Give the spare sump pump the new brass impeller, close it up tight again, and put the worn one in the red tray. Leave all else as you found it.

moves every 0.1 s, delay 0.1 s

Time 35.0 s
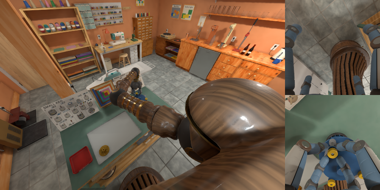C546 R482695448500600500570500429038t500471679i529500679m500529679r472500679e464604347 L383731151500600500424500566196t500610679i610500679m500390679r390500679e485646137 E464546

R501500499500548500500t500507500i494500500m500493500r506500500e497481506
R501499500500548500500t500511500i489500500m500489500r511500500e498472511
R501499499500538500500t500503498i495500498m500495498r505500498e499479508
R500498499500519500500t500502500i499500500m500498500r501500500
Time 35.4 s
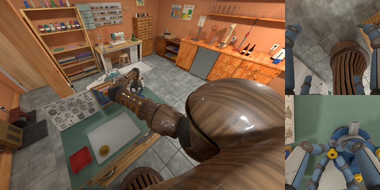C546 R483695448500600500505500400027t500477679i524500679m500524679r476500679e463596350 L383731151500600500424500566196t500610679i610500679m500390679r390500679e486646137 E464546

Rt500504498i496500498m499495498r504500498
Rt500509497i490501496m499490496r510500496
R501499499t500511495i485501493m499485493r515500493
R501499499500491500500t500511495i485501493m499484492r515500493
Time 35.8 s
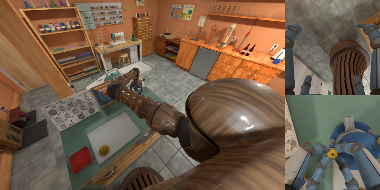C546 R482695448500600500488500401023t500479679i522500679m501521679r479500678e462594350 L383731151500600500424500566196t500610679i610500679m500390679r390500679e485646137 E464546

R501499499500472500500
R501499499500457500500i486499493m501485492e502512498
R501499499500453500500r515502492e505528493
R501499499500452500500m502485492e507532492
